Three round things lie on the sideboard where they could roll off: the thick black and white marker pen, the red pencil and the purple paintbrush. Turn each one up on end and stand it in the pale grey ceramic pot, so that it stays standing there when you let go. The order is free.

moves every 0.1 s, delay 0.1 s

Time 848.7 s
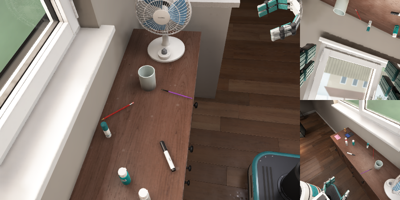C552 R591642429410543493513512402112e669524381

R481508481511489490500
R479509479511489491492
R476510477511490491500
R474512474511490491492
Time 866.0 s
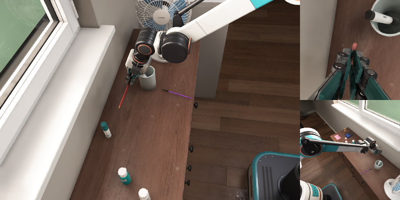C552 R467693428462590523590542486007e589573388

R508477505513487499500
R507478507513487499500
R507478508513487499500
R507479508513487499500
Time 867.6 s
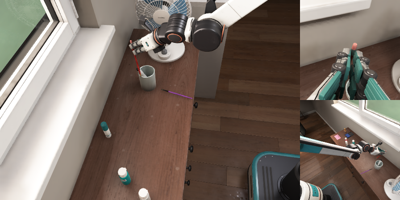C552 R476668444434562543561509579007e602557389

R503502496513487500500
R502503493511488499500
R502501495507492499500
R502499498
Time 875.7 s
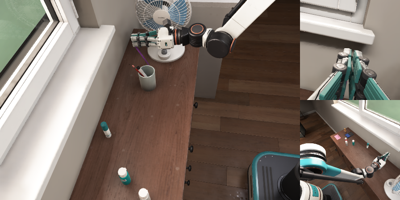C552 R473669457400498508508504600005e596581414

R502500502503496511500
hold
hold
R500499498
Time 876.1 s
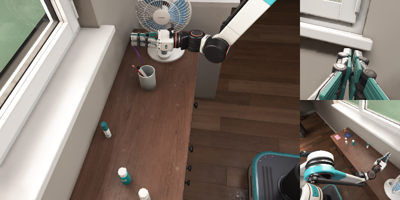C552 R474669457400492505505503600005e594587417

hold
hold
hold
R501498498
hold
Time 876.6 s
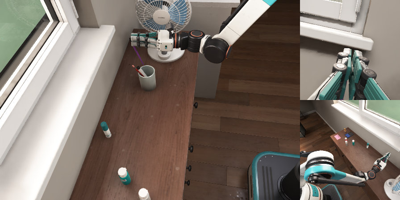C552 R474669457400492505505503600005e594587417

hold
hold
R503511499
R506524499
R509533498
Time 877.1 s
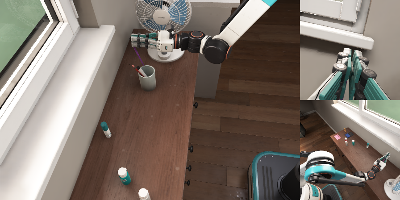C552 R475673457400492505505503600005e593592418

R512539497
R512540497
R511537497
R509528497
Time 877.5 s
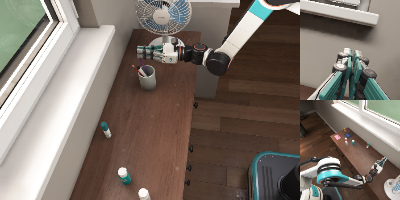C552 R479690456401491505505503600005e590606421

R506519498
R504511499
R503505499
hold
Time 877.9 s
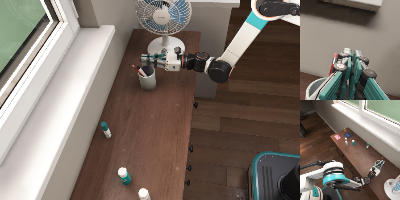C552 R481699456400492505505503600005e590612422

hold
hold
R500498499500500500514
R500499499500500500509
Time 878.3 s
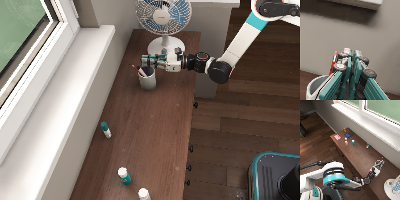C552 R481699456400492505505503600010e590612422

hold
hold
hold
hold
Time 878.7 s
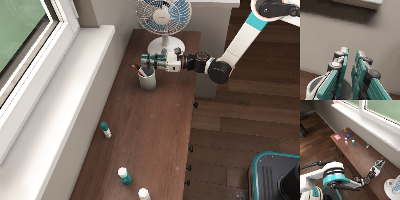C552 R481699456400492505505503600015e590612422

R507489499499500495500
R514480498499500489513
R522474495499500486500
R526472493499500484539
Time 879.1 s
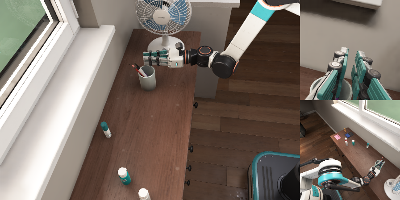C552 R487693455400506505506503600015e594596421

R531472492499500484500
R535473491499500484540
R536475490498500485540
R536479489498500486540
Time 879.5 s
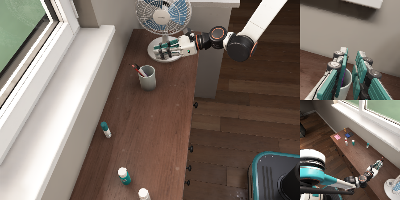C552 R502681452405530505506503600035e605570417

R532484490499500489540
R525488491500500492525
R513494495500500495500
R504498498
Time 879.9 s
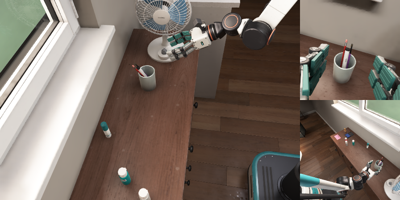C552 R513677449410543505507503600080e613558412

hold
hold
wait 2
R501497499
hold
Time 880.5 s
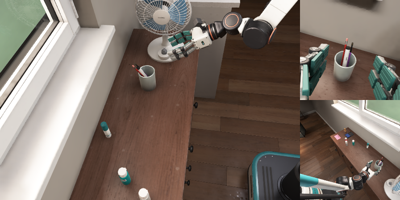C552 R513677449410543505507503600080e614557412

hold
hold
hold
hold
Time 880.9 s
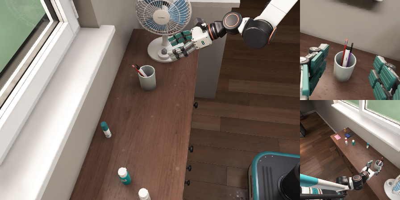C552 R513676449410543505507503600080e614557412

hold
hold
hold
hold
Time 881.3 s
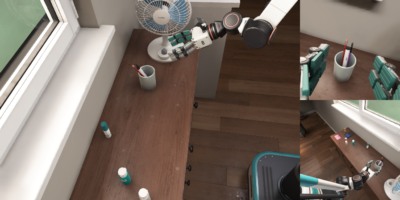C552 R513676449410543505507503600080e614557412

done
